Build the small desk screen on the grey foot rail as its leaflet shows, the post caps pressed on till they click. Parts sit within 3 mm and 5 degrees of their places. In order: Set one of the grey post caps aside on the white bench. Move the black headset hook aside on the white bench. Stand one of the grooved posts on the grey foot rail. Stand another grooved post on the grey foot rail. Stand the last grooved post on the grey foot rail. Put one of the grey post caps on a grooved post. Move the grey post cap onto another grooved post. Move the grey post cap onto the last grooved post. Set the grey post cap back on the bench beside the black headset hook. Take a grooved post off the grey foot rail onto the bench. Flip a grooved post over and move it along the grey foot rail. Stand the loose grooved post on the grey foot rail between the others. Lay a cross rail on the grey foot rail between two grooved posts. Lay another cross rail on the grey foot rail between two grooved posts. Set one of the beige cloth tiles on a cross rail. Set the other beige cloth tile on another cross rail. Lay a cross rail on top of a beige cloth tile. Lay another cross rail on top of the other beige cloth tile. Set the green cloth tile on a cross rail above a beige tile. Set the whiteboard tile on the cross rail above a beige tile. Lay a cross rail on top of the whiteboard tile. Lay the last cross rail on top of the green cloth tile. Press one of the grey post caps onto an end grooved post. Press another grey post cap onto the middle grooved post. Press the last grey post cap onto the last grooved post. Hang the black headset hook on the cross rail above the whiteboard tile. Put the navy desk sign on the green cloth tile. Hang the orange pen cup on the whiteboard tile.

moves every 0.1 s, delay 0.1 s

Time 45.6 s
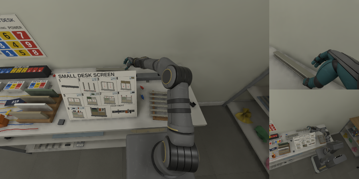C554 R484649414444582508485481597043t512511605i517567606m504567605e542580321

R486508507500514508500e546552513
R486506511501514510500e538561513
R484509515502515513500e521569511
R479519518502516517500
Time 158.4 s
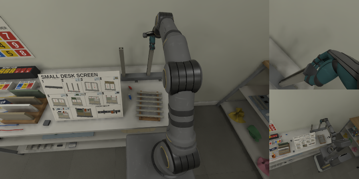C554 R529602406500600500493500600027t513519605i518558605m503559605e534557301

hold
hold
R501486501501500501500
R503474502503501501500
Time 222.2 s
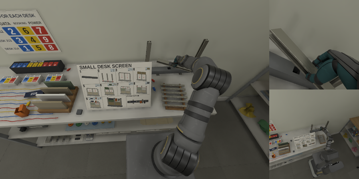C554 R577645416493596528528475593014t513524604i517551605m503551605e564570310

R490475518518516510500
R491477517519516510500
R493477516519515510500e496500502
R493478515519515510500
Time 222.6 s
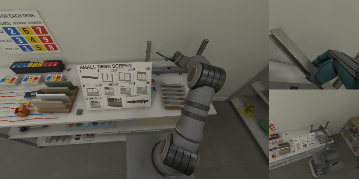C554 R573637423490586550548460578014t513524604i517551605m503551605e558568310

R495479513520514511500
R495481512520513511500
R496482511521513511500t500509497m500499499
R496483510521512511500
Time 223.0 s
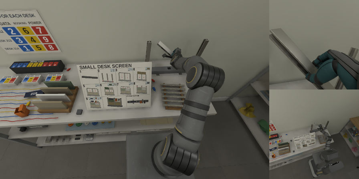C554 R572630427489572568564452560014t513524604i517551605m503551604e559570311

R496484509521511512500
R496486507521510512500
R496488505522510512500
R496489503522509512500
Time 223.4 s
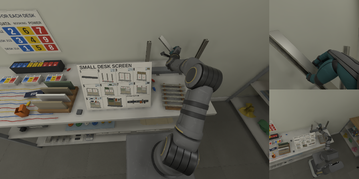C554 R571625430490554584576450541014t512524603i517551605m503551604e560573313

R495492501522508512500
R495493499523507511500
R494496496523506511500
R494498493524505511500
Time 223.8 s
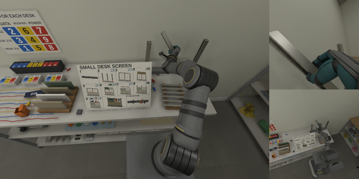C554 R569622431492531595585452523014t511524603i517551605m503551604e560577316

R494501490524504511500t503509498m500499500
R494503487524503511500
R494505483524502511500
R494508479524501511500
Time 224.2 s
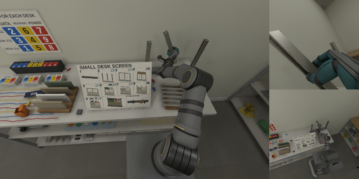C554 R567622427494505600591459508014t512524603i517551605m503551604e560583319

R495510474524499510500
R496512471524498509500
R497511470522498508500
R499510473519498506500
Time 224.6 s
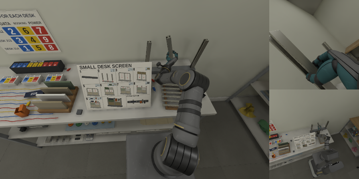C554 R566625419493480598595468500014t512524603i517551605m503551604e561589322

R499507481513498504500
hold
hold
hold
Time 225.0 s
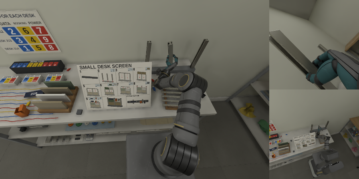C554 R565626414492469595596472498014t512524603i517551605m503551604e562592322

hold
R501507500500500501500
R501514500499500502500
R500518500498500503500
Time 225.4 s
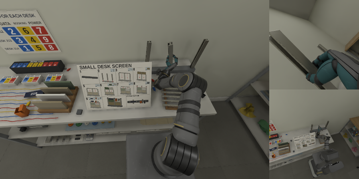C554 R566628414493469595596472498014t512524603i517551605m503551604e562593323

R500516499498500503500
R500510499496500504500
R501505500494500505500
R502501502492500507500
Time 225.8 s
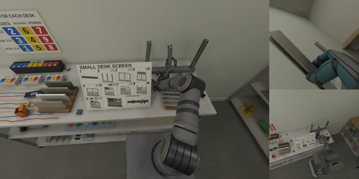C554 R566632414494472596597476499014t512524603i517551605m503551604e562595323

R504499504491500508500
R505497506491500508500
R507497507491500508500
R508496508492500508500
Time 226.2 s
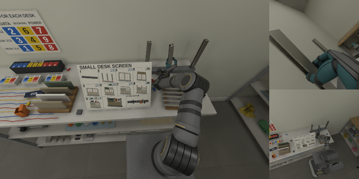C554 R567632415496480598599483501014t512525603i517551605m503551604e563591322

R508496508492500508500
R508497509492500507500
R508497509491499507500
R508498509491499507500
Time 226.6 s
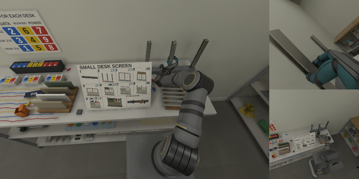C554 R570632418497489599600492502014t512525603i517551605m503551604e565587320

R508498509491500508500t503508498
R509498509492500508500
R509498509492500507500
R508498509493500507500
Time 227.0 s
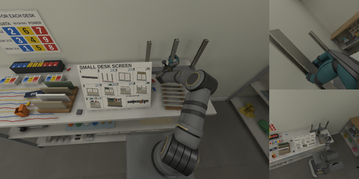C554 R572631421497498600600500503014t512525603i517551605m503551604e566584318

R507499508493500505500
R505502505497500502500
R503504503501500499500
R502504501503500498500
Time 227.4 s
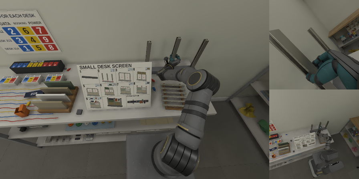C554 R574632423497502600600504503014t512524603i517551605m503551604e567584317

hold
hold
hold
hold
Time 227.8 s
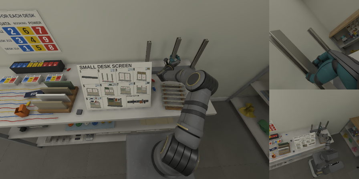C554 R574633424497500600600502503014t513524604i517551605m503551604e566585318

R500504500
R500508500500500499500
R500511500
R500511500
R500510500
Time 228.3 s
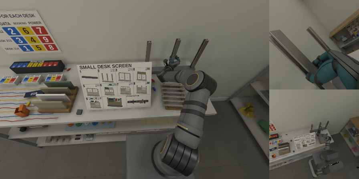C554 R574636424497500600600502503014t513524604i517551605m503551604e566587319

R501508500
hold
R500503500
hold
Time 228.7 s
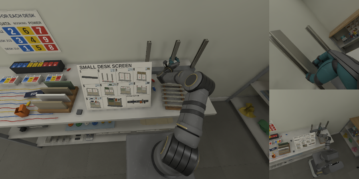C554 R574637424497500600600501503014t513524604i517551605m503550604e566589320

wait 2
Rt501506499i500495498
Rt500502500i500498500
Rt500499500i500501500m500501500
Rt500499500i500501500m500502500
Rt500498500i500502500m500503500
Rt500498500i500502500m500503500
Rt500494500i500507500m500508500
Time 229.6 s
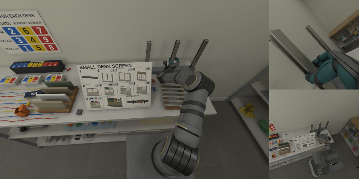C554 R574638424497500600600501503018t514522604i518553605m503553604e566589320

Rt499490500i500512500m500513501
Rt499493500m500511501
hold
Ri500502500
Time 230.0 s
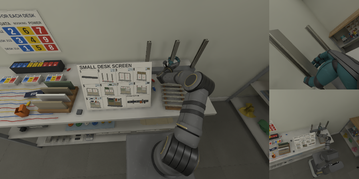C554 R574638424497500600600501503038t513514604i518565605m503565605e566589320

Rt500499500
R501500498
R501500487t500499501e507494494
R501500475
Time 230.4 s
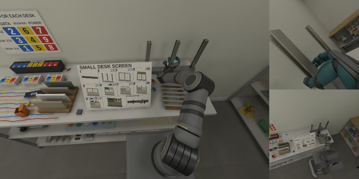C554 R574638423497500600600501503040t513513604i518565605m503565605e567589319

R501499466
R501499464
R501499473
hold
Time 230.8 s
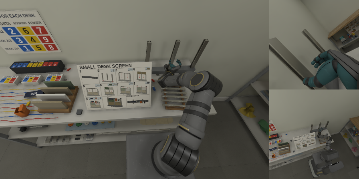C554 R574638413497500600600501503040t513513605i518565605m503565605e570583316

R501500493
hold
hold
hold
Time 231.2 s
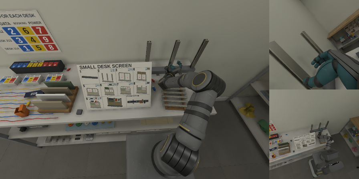C554 R575638411497500600600501503040t513513605i518565605m503565605e570583315

R500501498496499497500t500504500i500497500m500497500
R500503495492498493500t500506500i500495500m500495500
R500504491487496489500i500495500
R500506488484495487500t500506500i500495500m500495500
R500505487481494486500t500502499i500498500m500499500
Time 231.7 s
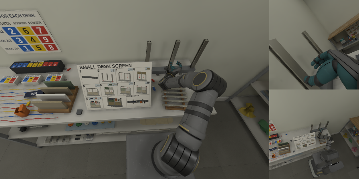C554 R574639409495509599600494505030t513518605i518561605m503561605e569579313

R500506487480494485500t500506498i500496499m500498499
R500505487480493485500t500501500i500499500m501500500
R500506487480492486500t500505500i500497500m500498500
R500505487479491487500t500507499i500495499m500498500
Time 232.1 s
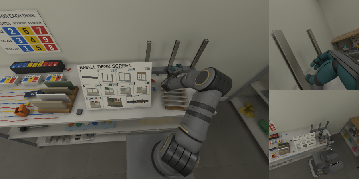C554 R574642405492530595597481515024t513522604i518558605m504559605e568573310

R500505488479491487500t500499500i500500501m500499500
R500505488479490487500i500502500
R500505489480489488500
R500505489480488489500i500501500
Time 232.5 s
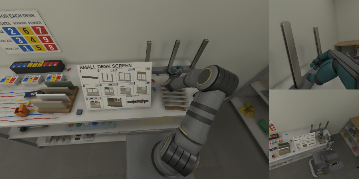C554 R574644401488551585591472529022t513523604i518557605m504558605e565567306

R500505489480488489500
R500505489480487489500
R500505490481486489500
R500504490481485490500
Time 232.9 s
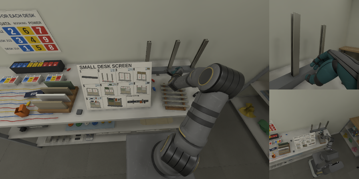C554 R574646397485569571583469547024t513521604i518558605m504558605e563562302

R500504490482485490500
R500505490482484490500
R500505490482483490500
R500505491483483490500
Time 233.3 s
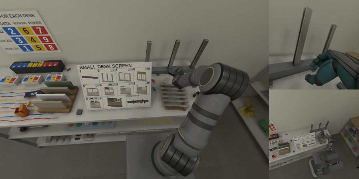C554 R574648394484583553570472565024t513521604i518557605m504558605e561559298

R500505491483482491500
R500505491484482491500
R501505491484482491500
R501505491485481490500
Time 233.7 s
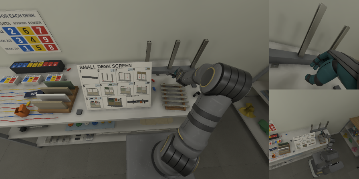C554 R573650390484592535554478582024t513521604i518557605m504558605e561558297

R500505491486481490500
R499506491487480490500
R499506491487480490500
R500506491487480490500
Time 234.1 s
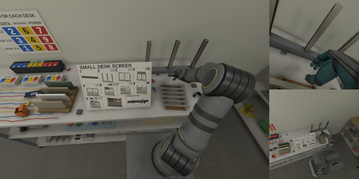C554 R574652387489597520536486592024t513521604i518557605m504558605e562558296

R500505492488480491500
R500505493490482492500
R500504494492485493500
R500503496494490495500
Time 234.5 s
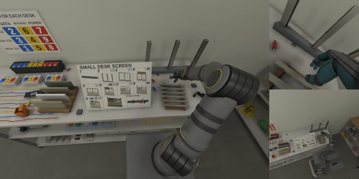C554 R574654384497600504513496599024t513521604i518557605m504558605e565559296

hold
hold
R500500500500499500500
hold
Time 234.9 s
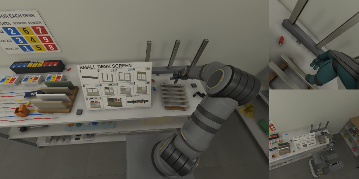C554 R574655383500600500506500600024t513521604i518557605m504558605e566559296

hold
hold
R499510501
R498520501
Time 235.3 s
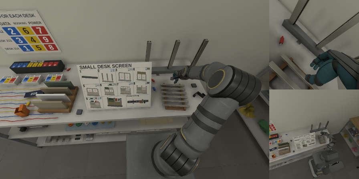C554 R574655383500600500506499600024t513521604i518557605m504558605e566559296

R499528501
R499529500
R500526500
R500521500
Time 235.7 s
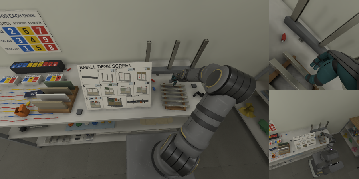C554 R573663383500600500506500600024t513521604i518557605m504558605e567563300

R500514500
hold
hold
R500501500499500500500t500502501i500497500m500498501
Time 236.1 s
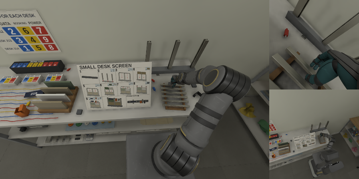C554 R573667383500600501506499600024t513521604i518557605m504558605e568565302

R500500500t500504501i500494500m500496501
Rt500505500
Rt500506500i500494500m500494500
Rt500506500i500494500m500494500
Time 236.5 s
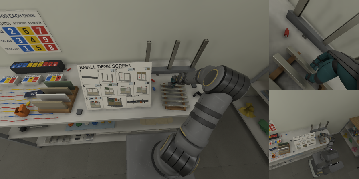C554 R573667383500600500506500600016t513525605i518552606m504554606e568565302

Rt500505500i500494500m500494500
Ri500497500m500494500
Ri500497499m500498499
Rt500508497i500495498m500498498
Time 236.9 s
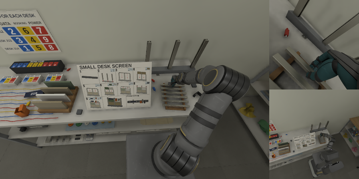C554 R573667383500600500506500600009t513527605i518549606m504549606e568565302

Rt501510497i499494498
Rt501511497i499493498m500497499
Rt501510497
Rm500496499
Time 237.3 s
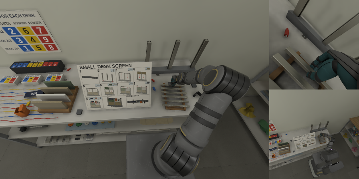C554 R573667383500600500506500600008t513528605i517548606m504550606e568565302

hold
hold
R500487500
R500473501
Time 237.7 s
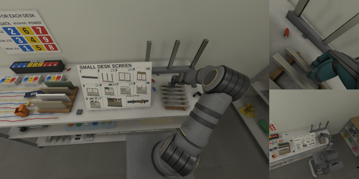C554 R573667383500600500506500600008t513528605i517548606m503549606e568565302

R498459502502500500500
R496450503503499500500
R493442505504499500500
R491436507505498500500
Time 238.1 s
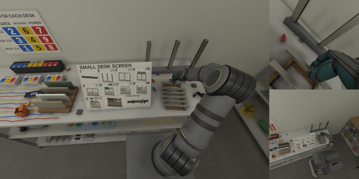C554 R573655384500600502505498600008t513528605i517548606m503549606e565559295

R490439508505498500500
R491448508505498501500
R493465506
hold
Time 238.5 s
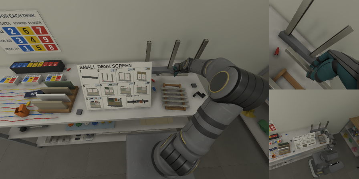C554 R570639386500600506504494600008t513528605i517548606m503549606e563554290

R498492501
hold
hold
hold
